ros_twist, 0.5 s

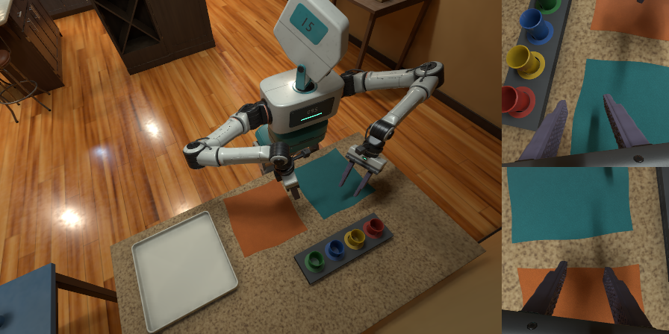R 380 -191 117, 5 24 -97, 99 -16 2, 57. L 459 11 111, 22 -40 -89, -92 -39 -5, 56. Base. Camera 813 -467 995, -57 14 -81, 36 93 -8

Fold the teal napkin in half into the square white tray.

right_twist: {linear: {x: -0.036, y: 0.174, z: -0.105}, angular: {x: -0.08, y: 0.02, z: 0.42}}
right_gripper: {position: 0.056}
left_twist: {linear: {x: -0.168, y: 0.152, z: -0.050}, angular: {x: 0.30, y: 0.14, z: -0.38}}
left_gripper: {position: 0.056}
cmd_vel: {linear: {x: 0.000, y: 0.000}, angular: {z: 0.000}}
